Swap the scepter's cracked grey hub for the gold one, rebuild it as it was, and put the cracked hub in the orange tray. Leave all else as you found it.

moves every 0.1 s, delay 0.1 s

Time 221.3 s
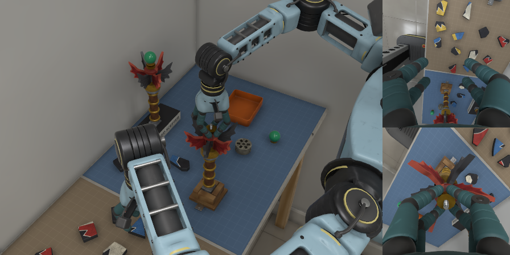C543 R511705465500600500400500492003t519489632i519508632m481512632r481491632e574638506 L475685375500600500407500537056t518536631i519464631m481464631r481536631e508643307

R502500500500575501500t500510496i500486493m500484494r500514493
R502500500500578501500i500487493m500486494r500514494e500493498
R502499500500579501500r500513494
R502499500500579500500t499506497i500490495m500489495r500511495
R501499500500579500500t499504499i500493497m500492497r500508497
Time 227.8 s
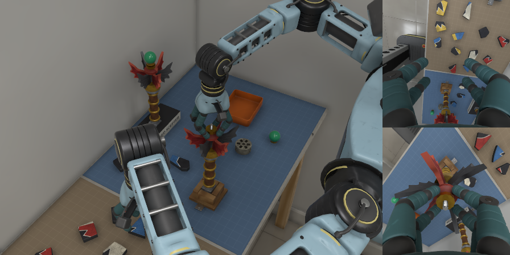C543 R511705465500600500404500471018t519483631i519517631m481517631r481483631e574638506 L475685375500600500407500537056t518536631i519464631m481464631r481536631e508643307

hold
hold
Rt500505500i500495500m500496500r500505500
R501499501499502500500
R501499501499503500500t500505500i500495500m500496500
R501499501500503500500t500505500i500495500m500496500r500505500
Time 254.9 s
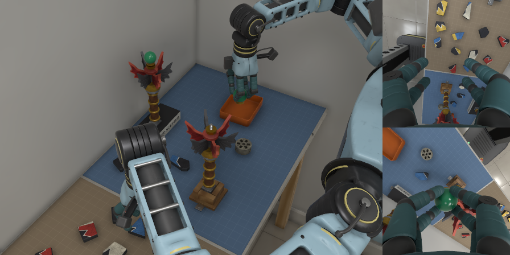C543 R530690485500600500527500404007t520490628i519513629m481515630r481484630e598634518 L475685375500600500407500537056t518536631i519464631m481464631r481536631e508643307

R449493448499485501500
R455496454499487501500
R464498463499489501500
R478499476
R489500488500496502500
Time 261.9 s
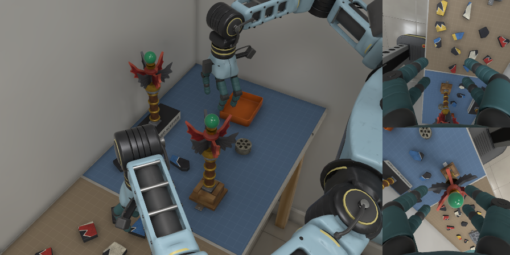C543 R518683476499600500542500409057t519464631i519537631m481536631r481464631e584631511 L475685375500600500407500537056t518536631i519464631m481464631r481536631e508643307

R539512559500513499500
R534529552500514499500
R529546543500514499500
R523558534500513499500
R519565528500512499500
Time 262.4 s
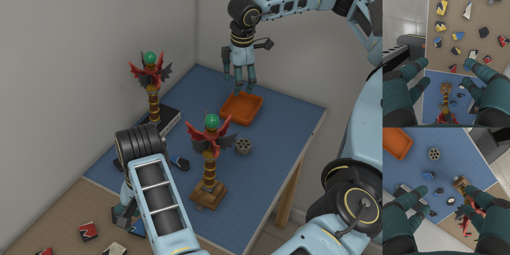C543 R531692497500600499525499403057t519464631i519537631m481536631r481464631e603636520 L475685375500600500407500537056t518536631i519464631m481464631r481536631e508643307

R517567524501512500500e513522505
R516569522501512500500e511520504
R515570520501512500500
R514570518500512500500
R512571517500512501500
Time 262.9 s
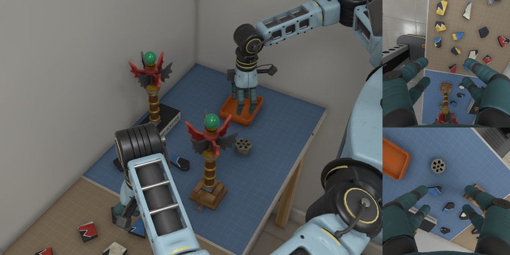C543 R537719507501600500509499400057t519464631i519537631m481536631r481464631e610645523 L475685375500600500407500537056t518536631i519464631m481464631r481536631e508643307

R511571515500512501500
R511571514501512501500
R510569513501511500500
R509560512501510500500
R507548509501508501500
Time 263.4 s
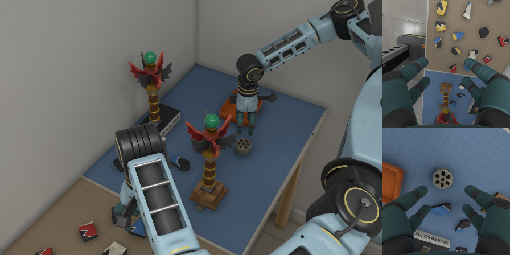C543 R541747513501600499493499400057t519464631i519537631m481536631r481464631e608655522 L475685375500600500407500537056t518536631i519464631m481464631r481536631e508643307

R505531506e491512497
R503516503500503501500
hold
hold
hold
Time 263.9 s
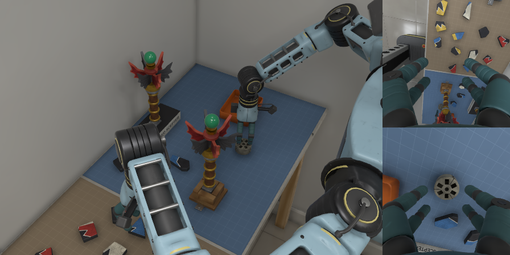C543 R543758515500600499487500401057t519464631i519537631m481536631r481464631e606660521 L475685375500600500407500537056t518536631i519464631m481464631r481536631e508643307

hold
hold
hold
R500499499
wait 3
R501509499
R502519499
R502526498
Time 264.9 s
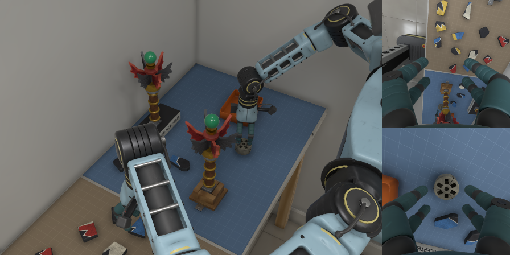C543 R542759515500600499487500401057t519464631i519537631m481536631r481464631e606660521 L475685375500600500407500537056t518536631i519464631m481464631r481536631e508643307

R502527499
R501525499
R501521500
R501514500
hold
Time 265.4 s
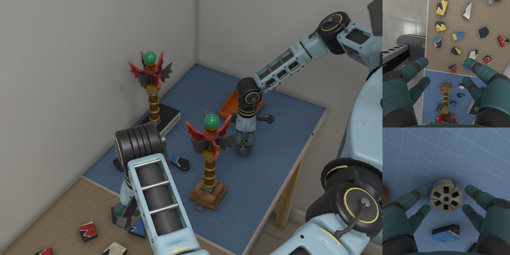C543 R543769514501600499487499401057t519464631i519537631m481536631r481464631e602665520 L475685375500600500407500537056t518536631i519464631m481464631r481536631e508643307

R501503499
hold
hold
hold
Rt500506500i500494500m500495500r500506500
Rt500510500i500489500r500510500
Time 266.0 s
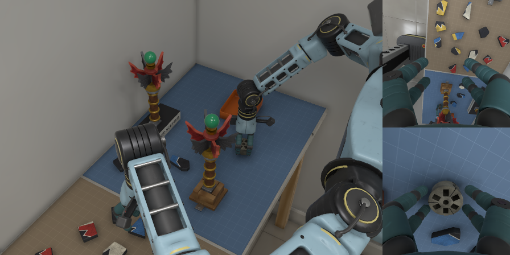C543 R543770514500600500487500401057t519464631i519537631m481536631r481464631e602666519 L475685375500600500407500537056t518536631i519464631m481464631r481536631e508643307

R501499500t500505500i500494500m500495500r500505500
Rt500505500i500495500m500495500r500505500
Ri500501500m500495500r500501500
Rt500500501m500499500r500501500
Rt500502499i500494499m500495499r500505499
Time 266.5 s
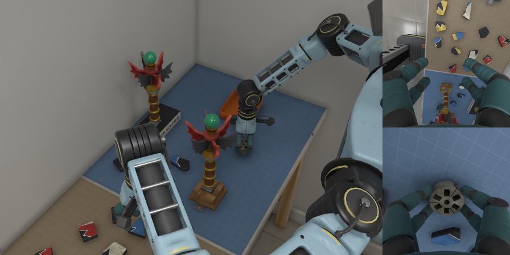C543 R543770514500600499487500401042t519472631i519530631m481530631r481470631e602666519 L475685375500600500407500537056t518536631i519464631m481464631r481536631e508643307

Rt500504499i500492499m500493499r500508499
R501497500t500505499i500492499
R501486500
R501473502
R502460512501503500500m500494499
R504456525500506500500
